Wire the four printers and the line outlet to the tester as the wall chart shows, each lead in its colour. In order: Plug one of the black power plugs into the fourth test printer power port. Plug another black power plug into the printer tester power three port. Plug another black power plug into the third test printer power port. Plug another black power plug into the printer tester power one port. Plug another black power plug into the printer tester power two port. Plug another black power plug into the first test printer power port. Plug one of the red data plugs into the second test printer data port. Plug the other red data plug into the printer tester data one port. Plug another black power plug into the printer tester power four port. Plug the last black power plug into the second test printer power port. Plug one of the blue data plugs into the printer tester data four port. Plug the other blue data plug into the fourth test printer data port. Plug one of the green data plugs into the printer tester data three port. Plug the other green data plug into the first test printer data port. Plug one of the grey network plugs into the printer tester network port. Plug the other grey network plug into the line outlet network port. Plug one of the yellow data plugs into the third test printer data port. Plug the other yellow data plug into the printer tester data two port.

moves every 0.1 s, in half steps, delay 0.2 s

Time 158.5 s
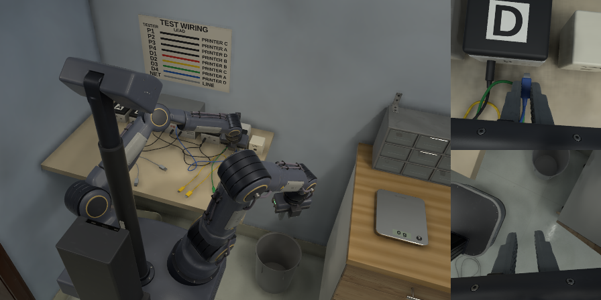C541 R558747450495598520598500520021e515643394 L522771560513591540595500469011e446690508

L498498514502500499500
L501498513
L501498511
L501498511
L503498513
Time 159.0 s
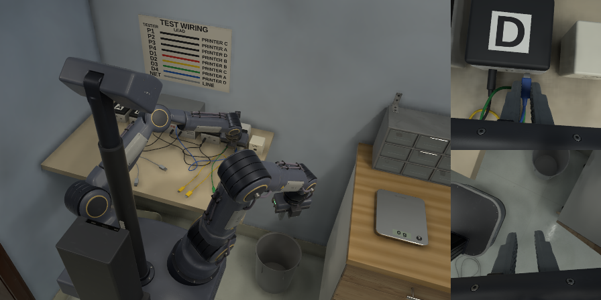C541 R558747450495598520598500520021e515643394 L522771563514590541595500469011e447691508

L504498518
L504498518
L504498518
L500498506
L499498502
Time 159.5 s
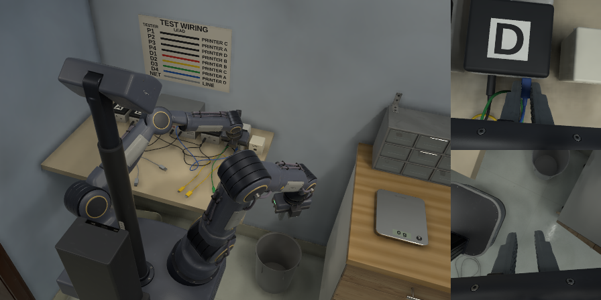C541 R558747450495598520598500520021e515643394 L522771565513591540595500469011e448694508

L498498499
L497498497
hold
hold
hold
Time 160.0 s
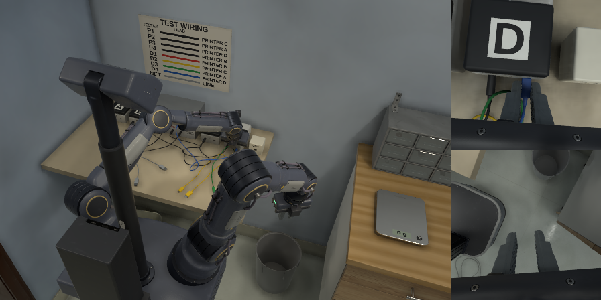C541 R558747451495598520598500520021e515643394 L522771565514590541595500469011e447693508

hold
hold
hold
hold
L497498497500500500512
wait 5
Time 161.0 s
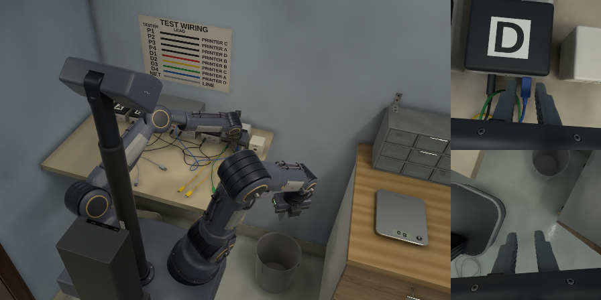C541 R558747450495598520598500520021e515643394 L522771565514590542595500469023e447692508

L495490495
L494474486
L491464471500510500500
L491462456500524500500e462458502
L491468450500542500503
L494478447500560500500
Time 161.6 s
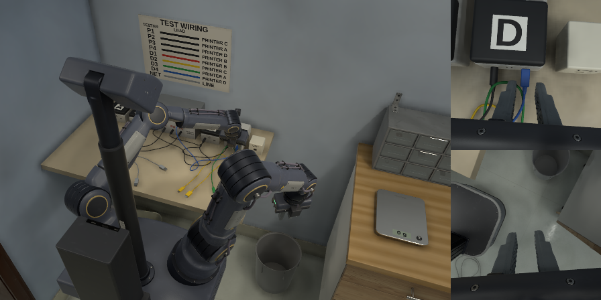C541 R558747450495598520598500520021e515643394 L521767561515590541594500466023e445688507

L494486447500572500500
L495490449498576499500
L495494451498576499500
L494496453500576500500e446534537
L494496455499576502500
